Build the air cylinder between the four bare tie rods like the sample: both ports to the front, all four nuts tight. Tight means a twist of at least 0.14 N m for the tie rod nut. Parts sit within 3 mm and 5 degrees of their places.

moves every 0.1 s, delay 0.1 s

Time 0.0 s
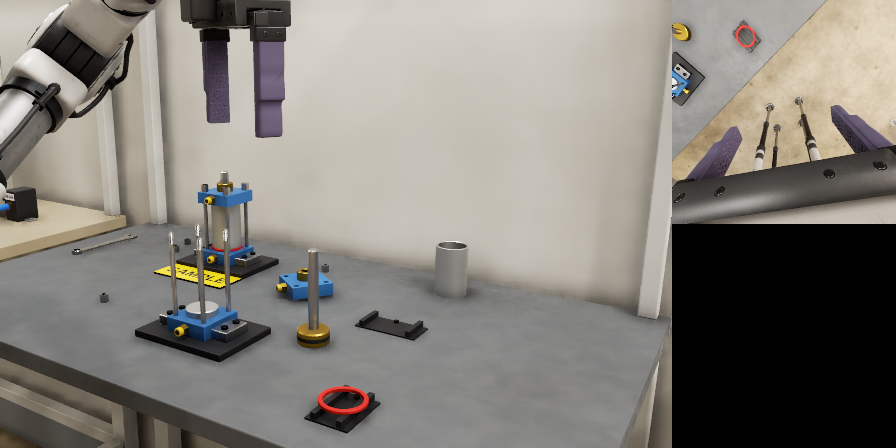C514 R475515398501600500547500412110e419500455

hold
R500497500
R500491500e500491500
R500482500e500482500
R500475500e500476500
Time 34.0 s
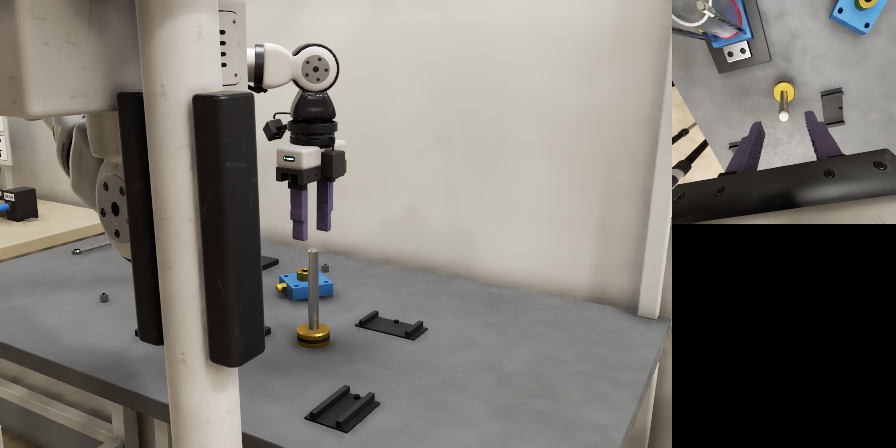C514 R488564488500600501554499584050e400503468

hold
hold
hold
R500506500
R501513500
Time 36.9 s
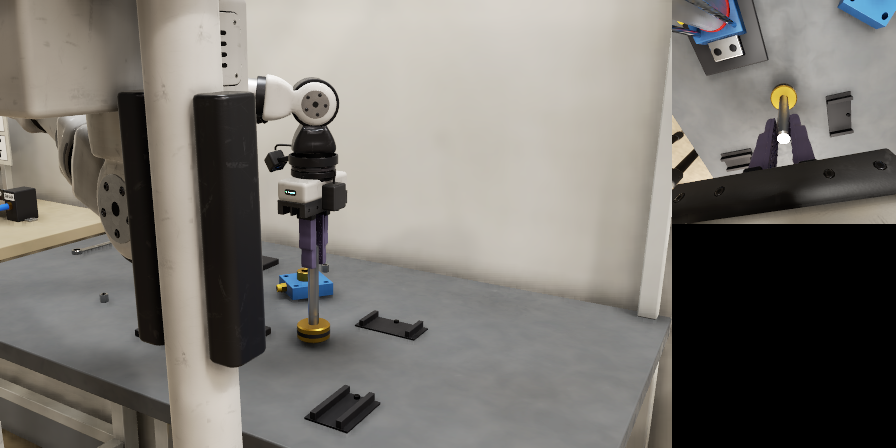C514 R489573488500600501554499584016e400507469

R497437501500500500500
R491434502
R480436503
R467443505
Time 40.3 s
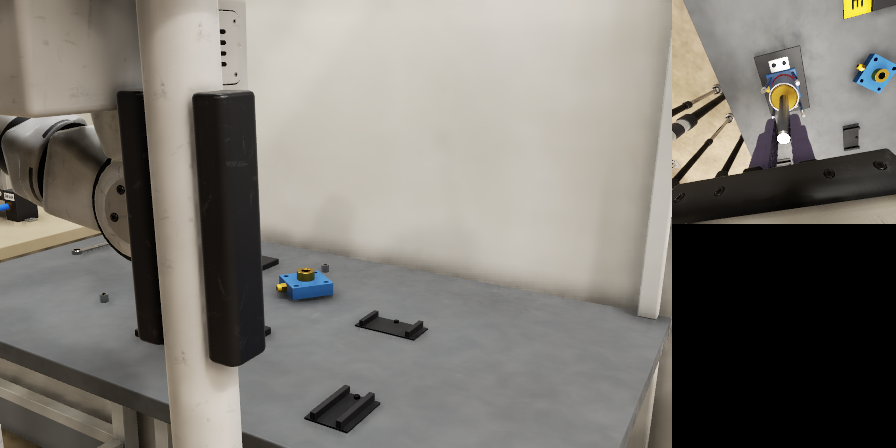C514 R446549494500600501554499584016e376508438

R500525500
R500525500
R501523499
R500519499
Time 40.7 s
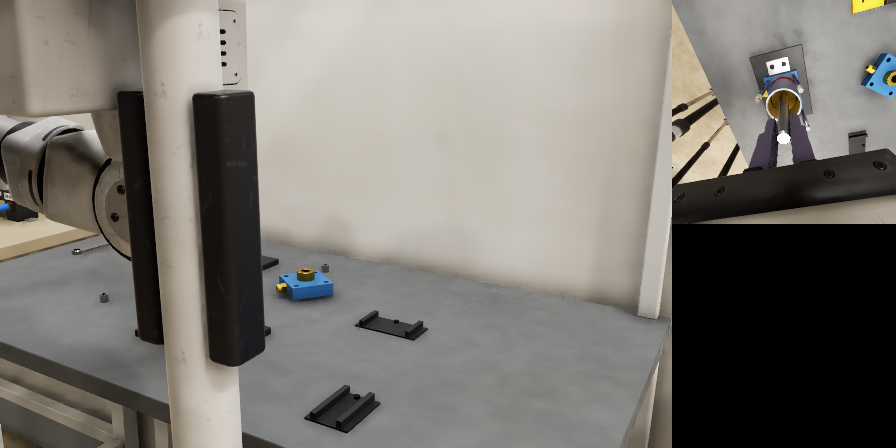C514 R446560494500600501554499584016e375513438

R500513499
R500507500
hold
R500500500
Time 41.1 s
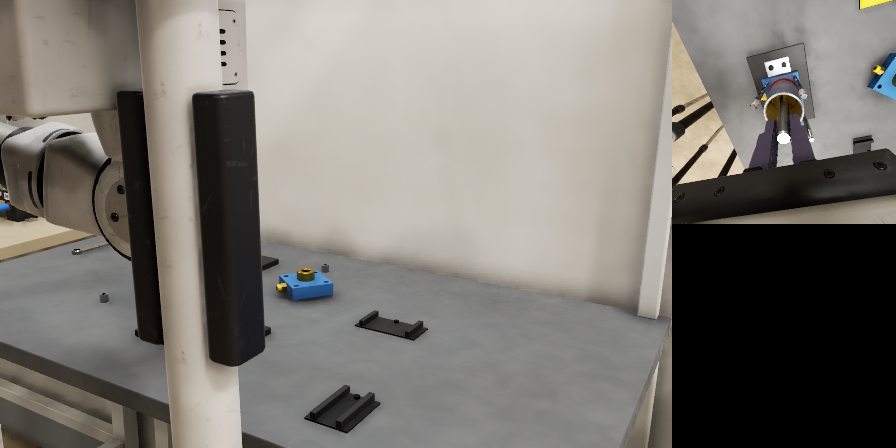C514 R446565494500600501554499584016e375516439

hold
hold
R500498500
hold
hold
hold
R500500500500500500516
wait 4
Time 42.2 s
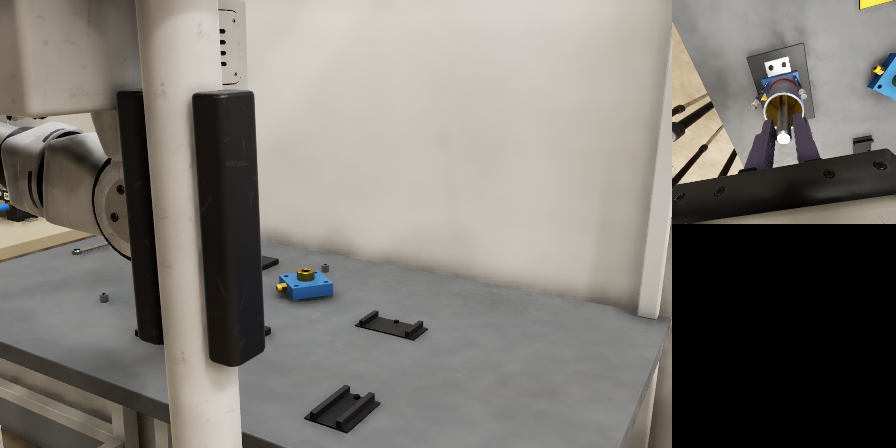C514 R446565494500600501554499584029e375516439

hold
R500498500
R500492500
R500482500
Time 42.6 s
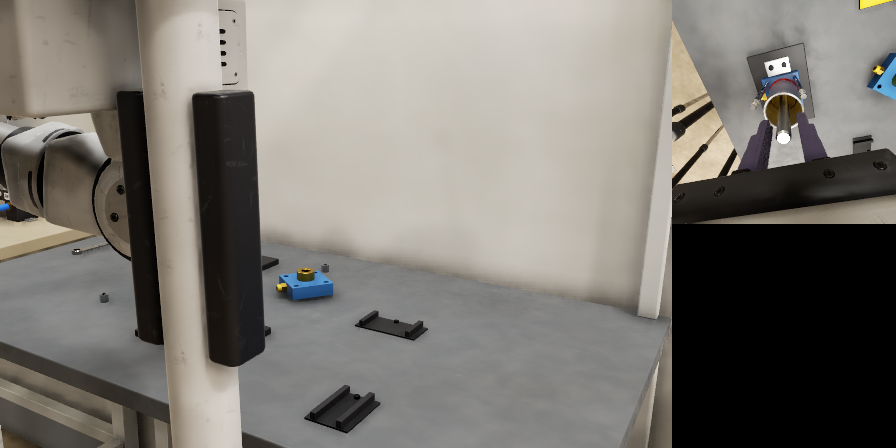C514 R446564494500600501554499584032e375516439

R500468500
R502459502
R506461508
R511473515500496500540
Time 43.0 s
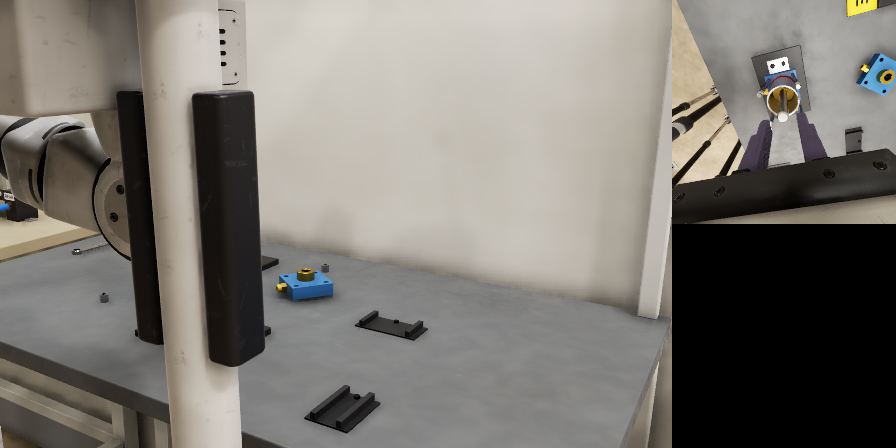C514 R447551494500600501554499584032e376511439

R517491522500487500540
R523508529500478500540
R530522538500474500540
R535530544500473500540
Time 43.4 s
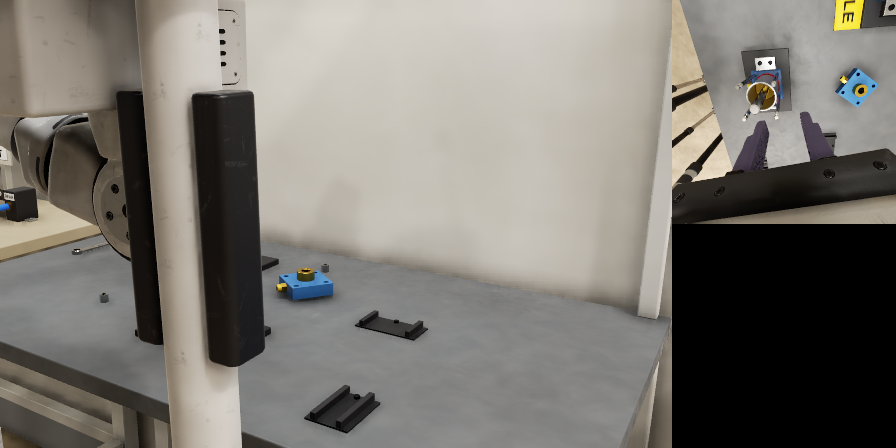C514 R454549504500600500535500594047e382505447

R538535547500473500540
R538536547501472500535
R537535547501472500500
R536536545501473500500
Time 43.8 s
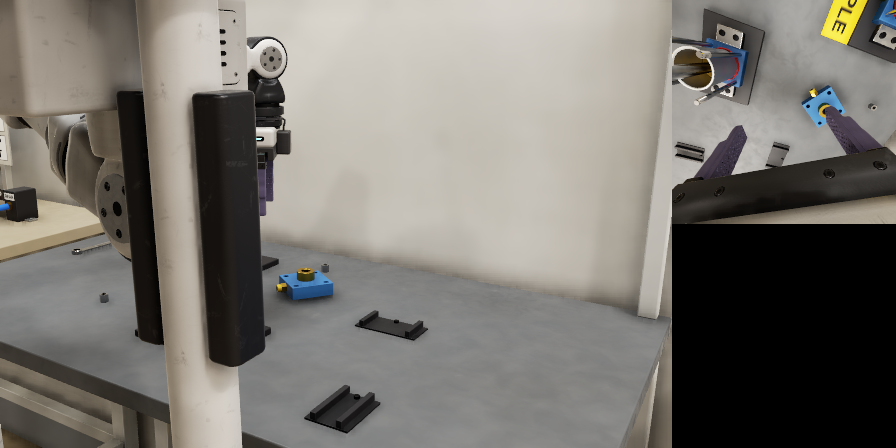C514 R469562523500600500497500600103e396506465

R533540542501473500500
R528545534501477500500
R518548523501487500500
R510545512
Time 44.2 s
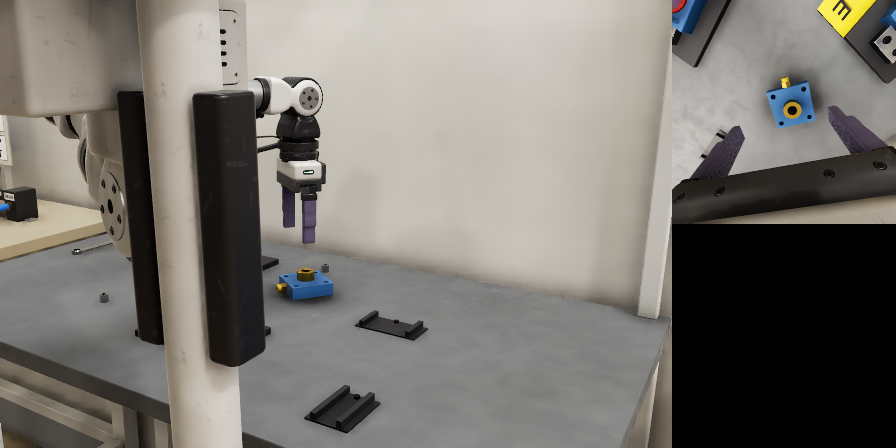C514 R482579538500600500464500593104e411512479

R504534505
R501520501
R500509500
hold
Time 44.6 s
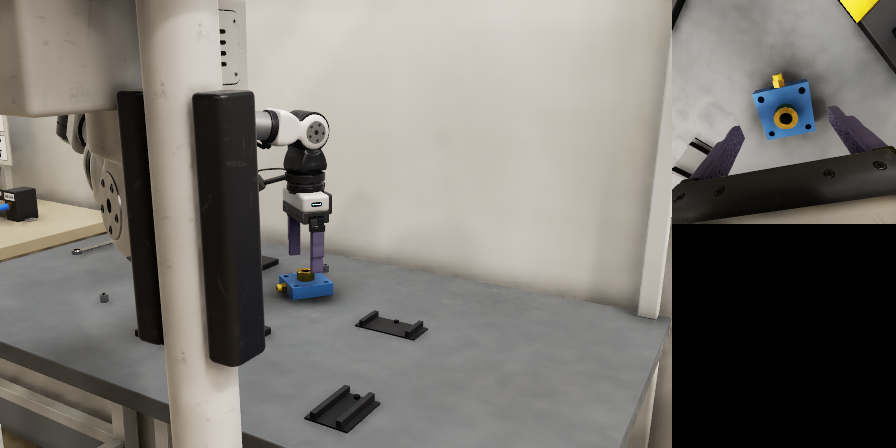C514 R483591540500600500463500593104e415520483

R500500500
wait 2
R500504500
R500511501
R501520501
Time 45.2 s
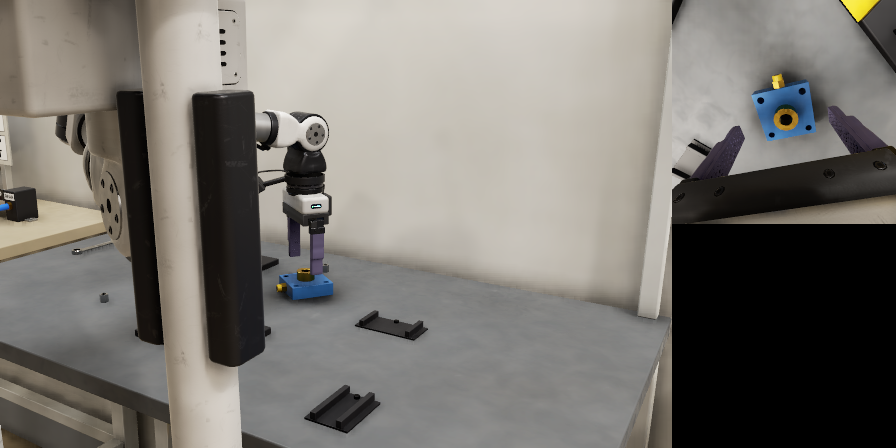C514 R483591540500600501463499593104e414520483

R501526502
R500524501
R500517501
R500509500
